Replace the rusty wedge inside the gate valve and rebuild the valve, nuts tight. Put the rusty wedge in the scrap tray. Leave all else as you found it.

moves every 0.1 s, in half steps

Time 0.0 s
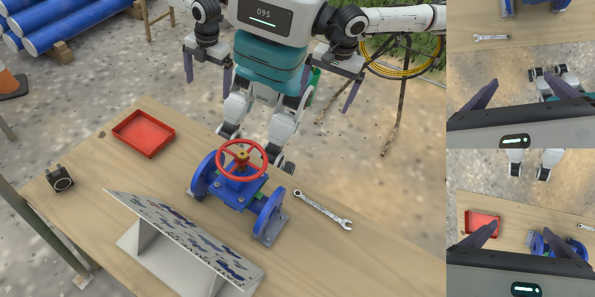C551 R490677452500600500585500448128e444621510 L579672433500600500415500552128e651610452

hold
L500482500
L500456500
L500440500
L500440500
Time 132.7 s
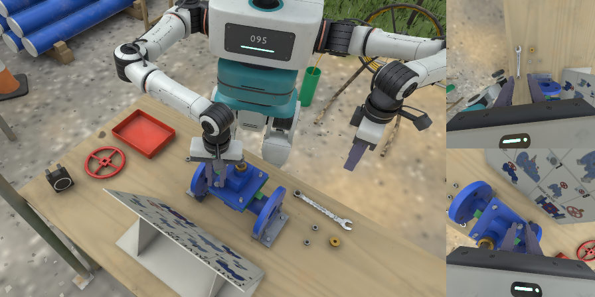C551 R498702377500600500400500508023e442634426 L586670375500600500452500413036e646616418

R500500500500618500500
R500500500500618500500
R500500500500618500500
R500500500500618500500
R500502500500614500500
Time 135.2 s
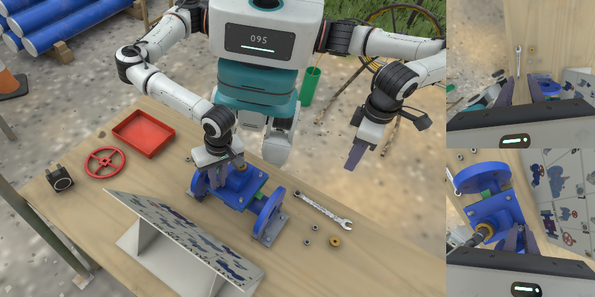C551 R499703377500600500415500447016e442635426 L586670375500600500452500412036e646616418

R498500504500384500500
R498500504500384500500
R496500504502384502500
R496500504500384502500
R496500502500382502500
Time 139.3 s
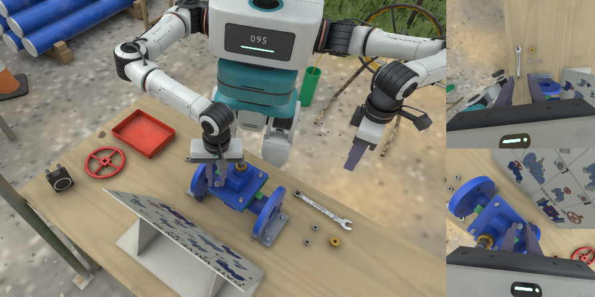C551 R498702377500600500400500508023e442633426 L586670375500600500452500412036e646616418

R500500500500618500500
R500500500500618502500
R500500500500618502500
R500500500500618500500
R500500500500618500500
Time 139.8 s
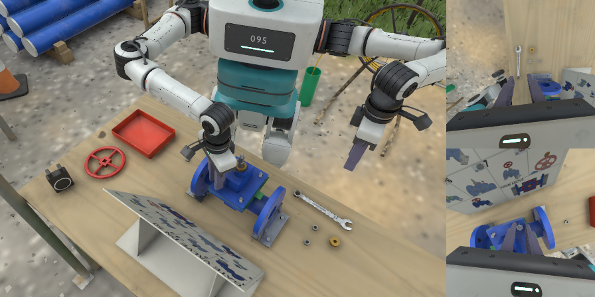C551 R498702377500600500464500593023e442632426 L586670375500600500452500412036e646616418

R500500500500612500500
R502506500500584500500
R504512502500552500500
R504510502500524500500
R502504500500506500477
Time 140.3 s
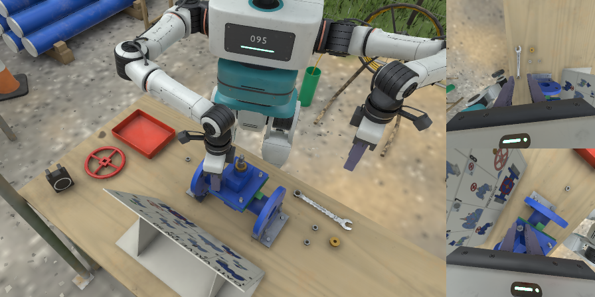C551 R499703377500600500519500598023e442632426 L586670375500600500452500412036e646616418

hold
hold
hold
hold
hold
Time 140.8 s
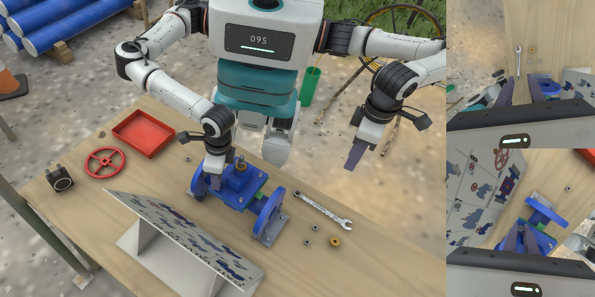C551 R499704377500600500519500598016e442632426 L586670375500600500452500412036e646616418

R502500502500492500500
R502500502500450500500
R502500502502404500500
R502500502502384500500
R500500502500382500500
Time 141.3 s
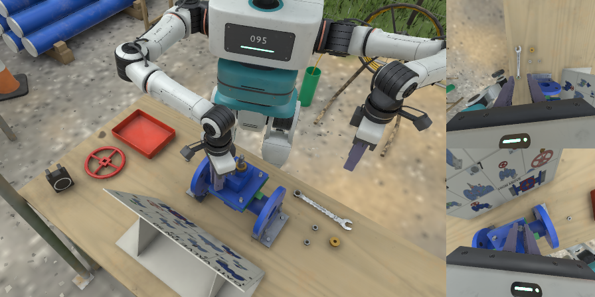C551 R499703377500600500451500587016e442633426 L586670375500600500452500412036e646616418

R500500504500380500500
R500500504502380500500
R500500504502380500500
R500500504500380500500e502498498
R500500506502380500500
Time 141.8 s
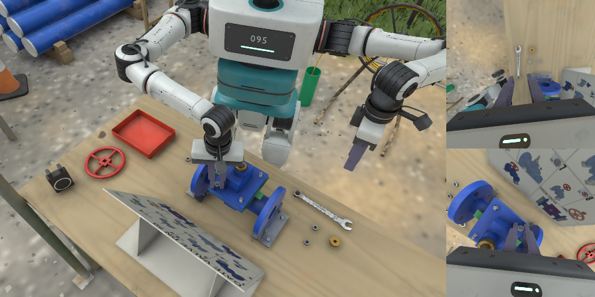C551 R499703377500600499400500505016e442634426 L586670375500600500452500413036e646616418

R498500506502380500500
R498500506500380500500
R498500504500380502500
R498500504502380502500
R496500504502380502500
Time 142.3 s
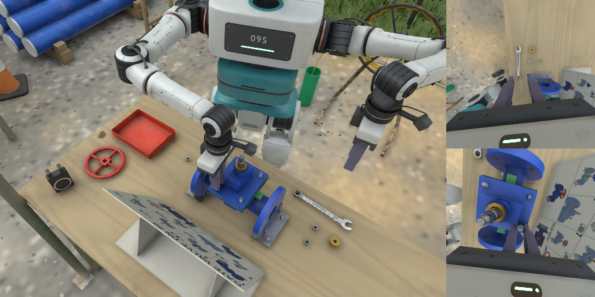C551 R500703377501600500462500408016e442635426 L586670375500600500452500412036e646616418

R496500504502380502500
R496500504500382502500
R496500502500382502500
R496500502500380502500
R496500502500380502500
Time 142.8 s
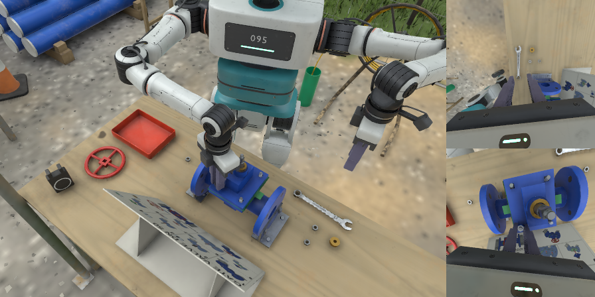C551 R500703377501600500567499425016e442636426 L586670375500600500452500412036e646616418

R496500502500382502500
R496500500500382502500
R498500500500390502500
R498500500500432502500
R498500500500476502500
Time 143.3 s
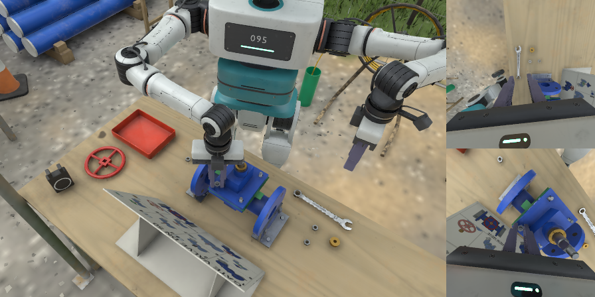C551 R499703377500600500600500502016e442636426 L586670375500600500452500412036e646616418

hold
hold
R498500500500500500510
R498500500500500500507
hold
hold
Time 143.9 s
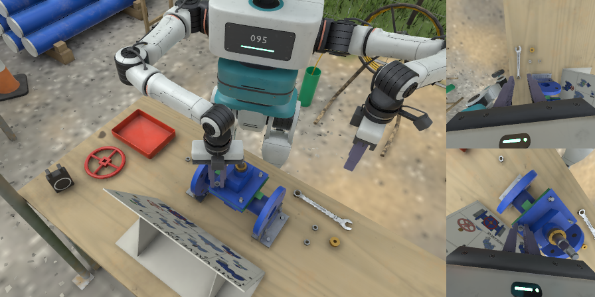C551 R499703377501600500600499503016e442636426 L586670375500600500452500412036e646616418

hold
hold
R500498500500504500500
R500492500500520500500
R498488500500540500500
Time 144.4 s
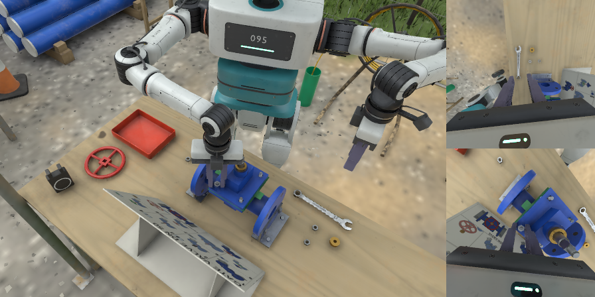C551 R499703377500600500600500496023e442636426 L586670375500600500452500412036e646616418

R498490500500572500500
R498496500500600500500
R500500500500612500500e498490502
R500500500500614500500
R500500500500614500500
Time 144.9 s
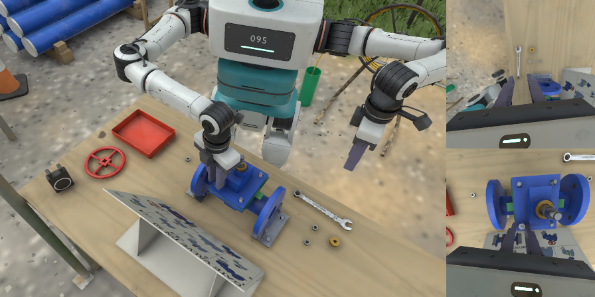C551 R498701377500600500560500420023e442634426 L586670375500600500452500412036e646616418

R500500500500612500500
R500500500500612500500
R500500500500614500500
R500500500500614500500
R500500500500614500500
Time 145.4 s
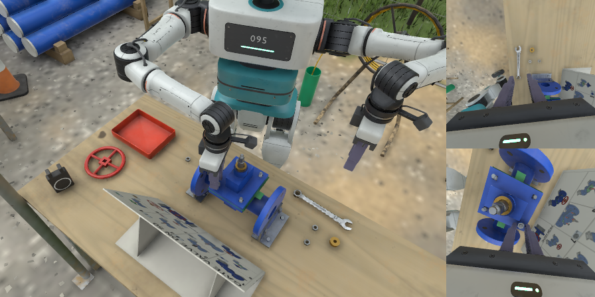C551 R498701377500600500458500409023e442634426 L586670375500600500452500412036e646616418

R500500500500614500500
R500500500500614500500
R500500500500614500500
R500500500500614500500
R500500500500614500500
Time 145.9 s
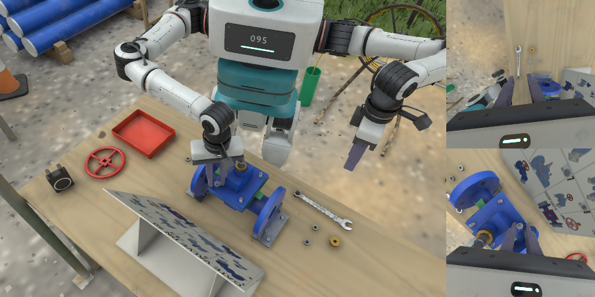C551 R498701377500600500401500484023e442633426 L586670375500600500452500412036e646616418

R500500500500614500500e502486500
R500500500500612500500
R500500500500608500500
R502508500500582500500
R504514500500550500500
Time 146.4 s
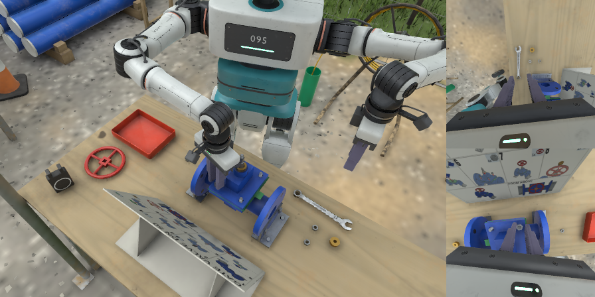C551 R499702377500600500439500580023e442631426 L586670375500600500452500412036e646616418

R504510500500522500500
R502504500500506502477
hold
R500500500500500500500
hold
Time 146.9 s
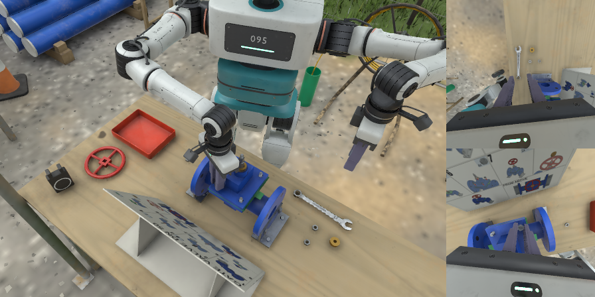C551 R499703377500600500448500585016e443631426 L586670375500600500452500412036e646616418

R498500502500492500500
R498500502500454500500
R498500502500414500500
R498500502500394500500
R498500502500390500500
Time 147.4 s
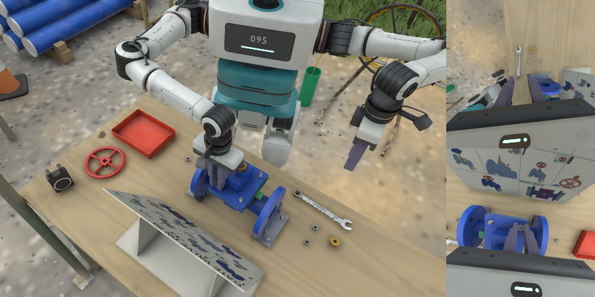C551 R499703377500600500412500547016e442632426 L586670375500600500452500412036e646616418

R498500502500390500500
R498500502500390500500
R498500502500390500500
R498500502500390500500
R498500502500390500500
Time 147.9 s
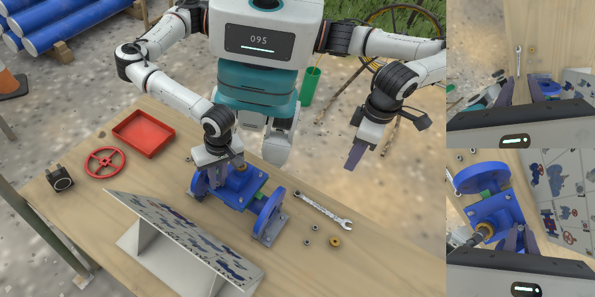C551 R499703377500600500414500449016e442634426 L586670375500600500452500412036e646616418

R498500502500388500500
R498500502500388500500
R500500502500390500500
R500500502500390500500
R500500502500390500500
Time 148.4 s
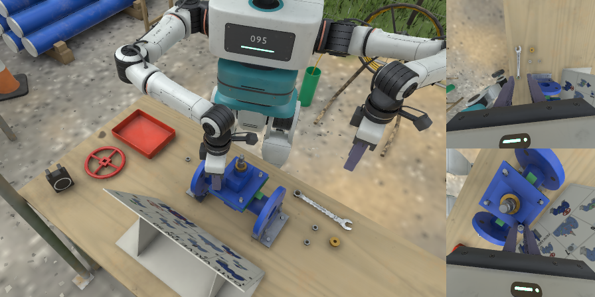C551 R499703377500600500500500400016e442635426 L586670375500600500452500412036e646616418

R500500502500390502500
R500500502500390500500
R500500502500390500500
R498500504500390500500
R498500504500390500500
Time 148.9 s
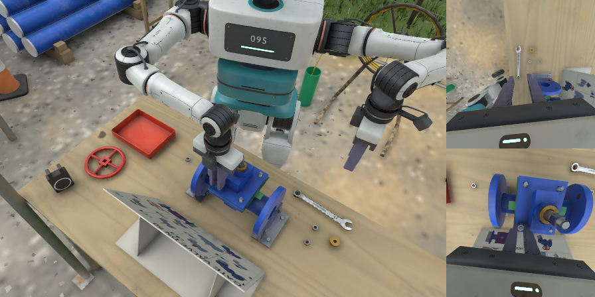C551 R499703377500600500585500448016e442636426 L586670375500600500452500412036e646616418

R500500502500398500500
R500500502502436502500
R498498502502476502500
R498496502
R498494502
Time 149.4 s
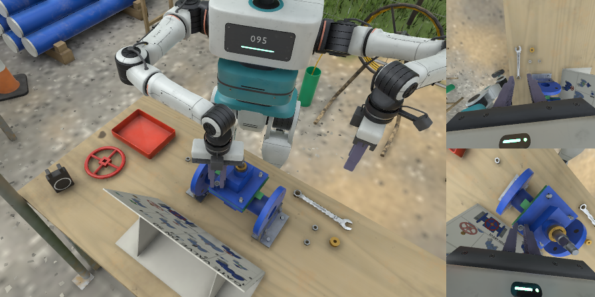C551 R499703377500600500600500495016e442636426 L586670375500600500452500412036e646616418

hold
R500498502
hold
hold
R488480502
R474462504
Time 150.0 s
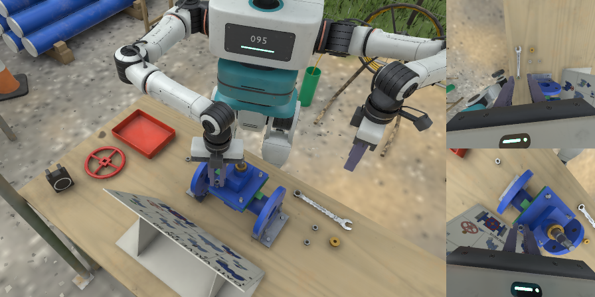C551 R498700377500600500600500495016e442635426 L586670375500600500452500412036e646616418

R448458519
R439466533e441478535
R433478559e425484549
R433490579e417494561
R439514583
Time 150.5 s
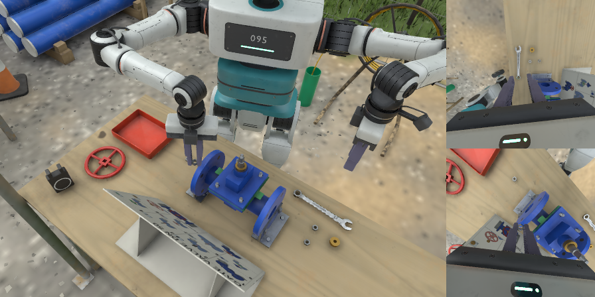C551 R483693389500600499600500495016e425631437 L586670375500600500452500413036e646616418

R445542575 L500500500
R455570563
R463586553
R465594551
R465596549
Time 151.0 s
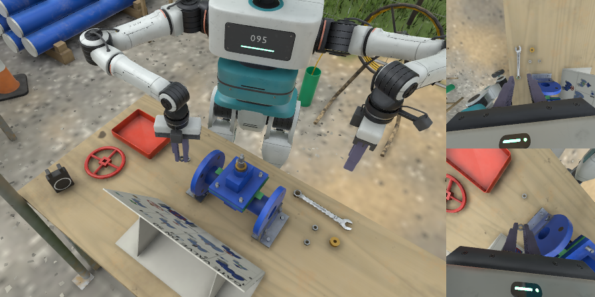C551 R469715408500600500600500495016e411640452 L586670375500600500452500412036e646616418

R465594549
R467592545
R478584530
R490574514e498522508
R496556504
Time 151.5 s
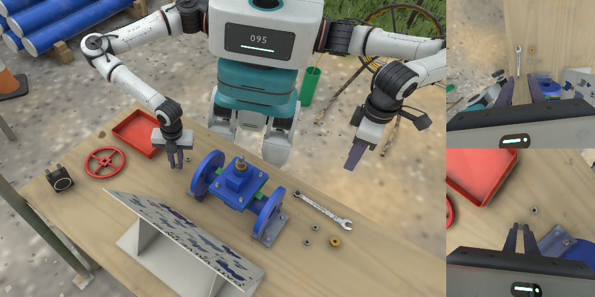C551 R463738416500600501600500495016e406650460 L586670375500600500452500412036e646616418

R498538500
R500520500
R500506500500500500516
hold
hold
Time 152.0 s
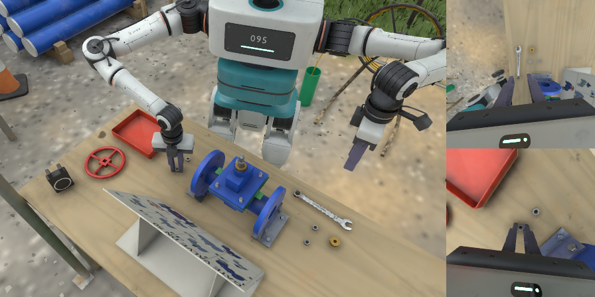C551 R463742416500600501600500495029e407652460 L586670375500600500452500412036e646616418

hold
R500494500
R502468498
R504436496500502500538
R514412490500504500500
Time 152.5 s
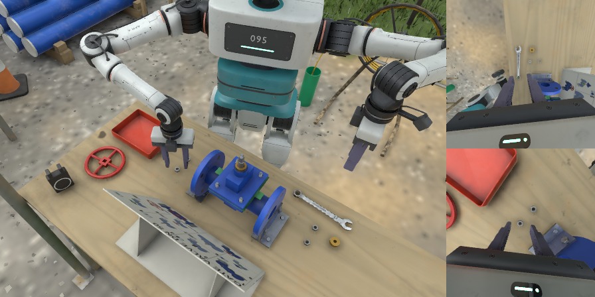C551 R464732415500600500600500494064e406649460 L586670375500600500452500412036e646616418

R526398484500508500500
R536392477500510500500
R542392473500512500500
R544396471502514500500e529450456 Le500500500
R546398471502514500500
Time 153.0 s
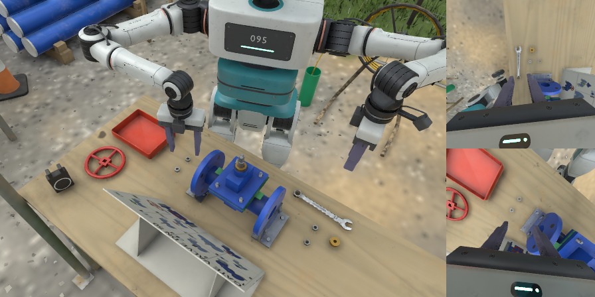C551 R474703409500600500599500483070e411637452 L586670375500600500452500412036e646616418

R551402467500516500500
R557406463500518500500
R563412457500520500500
R569418455500520500500
R571422453500522500500
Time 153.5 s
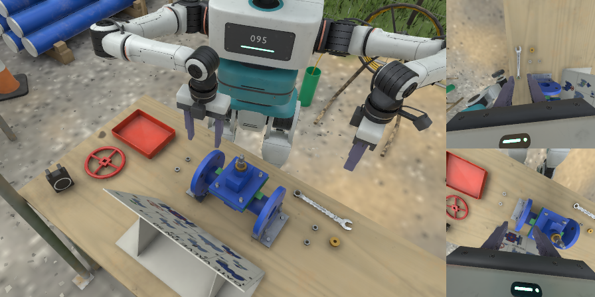C551 R491678398499600501594501465070e426624437 L586670375500600500452500412036e646616418

R573426451500522500500
R581446447498524498500e587458461
R587474445498528498500
R575524449498524500500
R557568461498518500500
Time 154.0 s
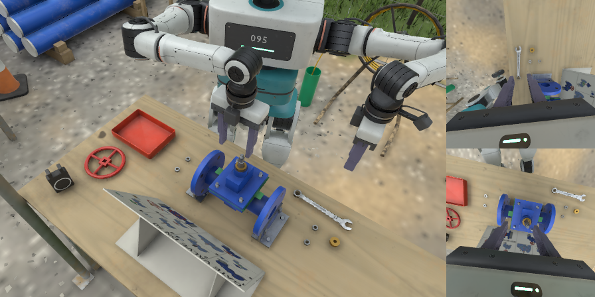C551 R513672384499600501584501445070e450616426 L586670375500600500452500412036e646616418

R532590477498510500500
R512592490498504498500
R502588496
R500580498
R500562500
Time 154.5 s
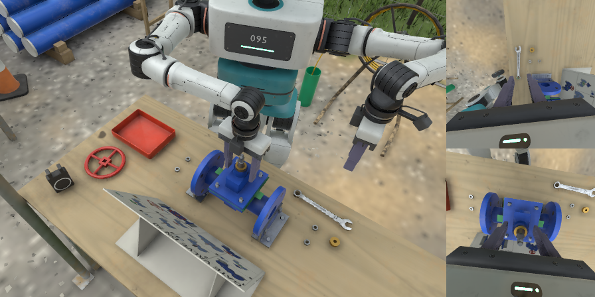C551 R516696382500600500582500442070e453628423 L586670375500600500452500413036e646616418

R498544500
R498522500
R500506500500500500460
R500500502500500500460
R500500502500500500460
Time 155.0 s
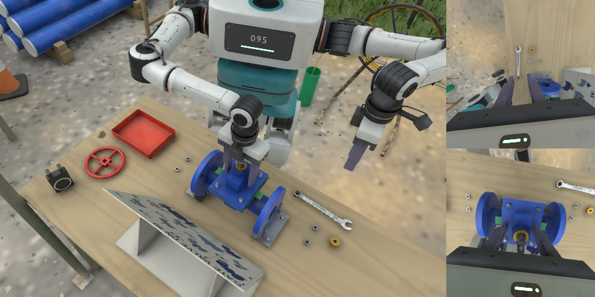C551 R515700382500600500582500442070e452631422 L586670375500600500452500412036e646616418

R500500500
hold
R502500500500500500460
R500500500500500500490
R500500500500500500490
R500500500500500500490
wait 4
R500464500
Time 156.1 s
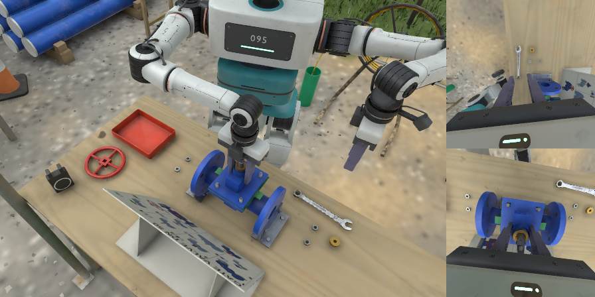C551 R515700382500600500582500442044e452631423 L586670375500600500452500412036e646616418

R500426500
R500390498
R502370502
R502370500
R496380500 L494500502
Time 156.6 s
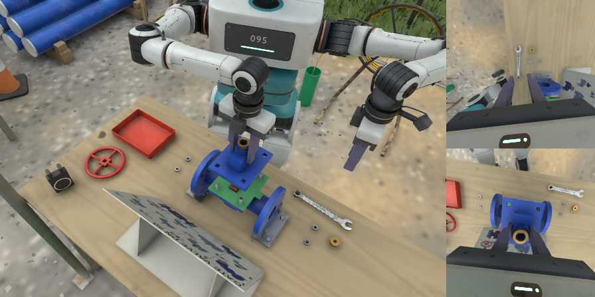C551 R515671382500600501582500442044e455619424 L586670375500600500452500412036e646616418

R472400506 L466500505
R444422513e462452529 L432498509e462476473
R414456517e435462537 L404494512e443468463
R398486522e417488541 L392494512e429468459
R394510524e413510541 L390496512e421472459
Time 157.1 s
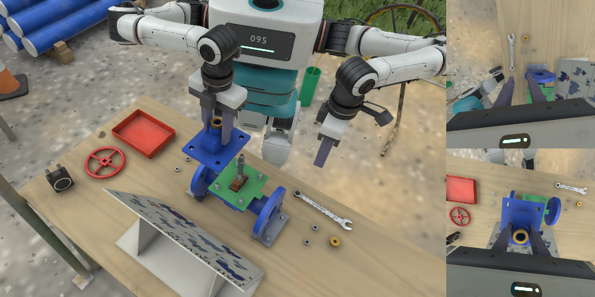C551 R495660386501600500582499442044e442610432 L564669377501600500452501413036e634610410

R398522522e419520541 L390496512e417474463
R404534522e425526541 L390494512e413478465
R408544519e431530543 L390494512e410482471
R412548519e437534545 L390496512e408486477
R410548519e441534549 L390498512e404488484
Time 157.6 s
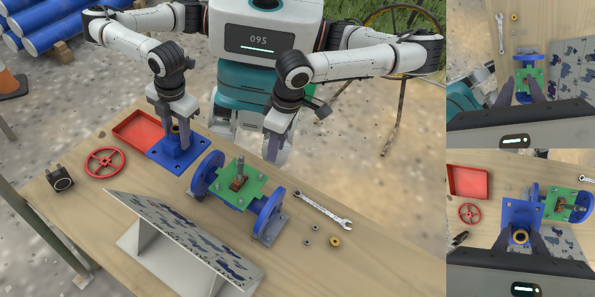C551 R469674391501600500582499442044e421619444 L533668380501600500452501412036e608604401

R412548521e445530553 L394500512
R410548521e451532553 L402506512
R412546519e457530553 L436532509
R412548519e463526553 L474554504
R416550519e467528553 L496554502
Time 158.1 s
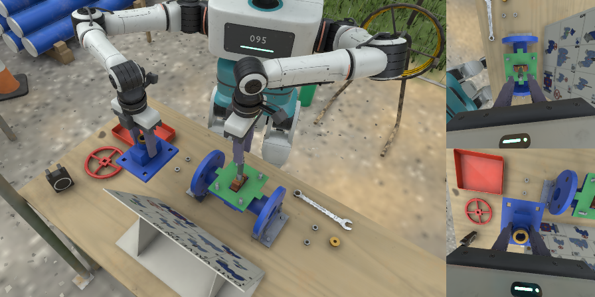C551 R445690396501600500582499442044e407628459 L515676382501600500452501413036e589605398

R422556519e473528548 L502538500
R442572513e482538530 L502520500
R466588509e490540516
R480594506e496532506
R484592504e500532502
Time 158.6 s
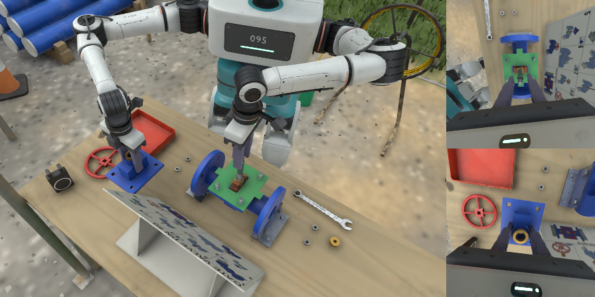C551 R432715399500600500582500442044e402638468 L516680382500600500452500412036e589608397

R486580504e502526496
R490562504 L502498502500500502464
R494528502
hold
hold
